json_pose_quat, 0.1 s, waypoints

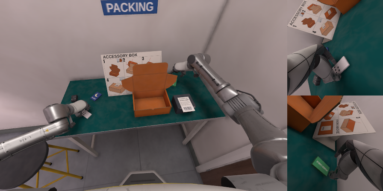R 806 -295 99, 36 -10 -93, 34 94 3, 35, tips 13 15 134, 16 86 135, 6 47 81, -11 43 71. L 554 372 17, 21 25 -95, -81 59 -3, 23, tips 14 -22 134, 16 -73 136, 7 -48 73, -11 -45 65. Base. Head -3 50. Camera 133 -3 674, 64 -3 -77, -5 -100 0
{"right": {"position": [0.806, -0.295, 0.099], "rotation": [0.187, 0.175, 0.966, -0.018], "gripper": 0.035, "thumb": [0.013, 0.015, 0.134], "index": [0.016, 0.086, 0.135], "middle": [0.006, 0.047, 0.081], "ring": [-0.011, 0.043, 0.071]}, "left": {"position": [0.554, 0.372, 0.017], "rotation": [0.153, -0.451, 0.877, 0.063], "gripper": 0.023, "thumb": [0.014, -0.022, 0.134], "index": [0.016, -0.073, 0.136], "middle": [0.007, -0.048, 0.073], "ring": [-0.011, -0.045, 0.065]}, "base": [0.000, 0.000, 0.000], "head": [-0.051, 0.872]}

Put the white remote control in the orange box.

{"right": {"position": [0.806, -0.294, 0.099], "thumb": [0.013, 0.016, 0.134], "index": [0.016, 0.085, 0.136]}, "left": {"position": [0.554, 0.373, 0.031], "rotation": [0.151, -0.447, 0.880, 0.059], "gripper": 0.008, "thumb": [0.014, -0.028, 0.134], "index": [0.017, -0.068, 0.135]}, "head": [-0.054, 0.873]}
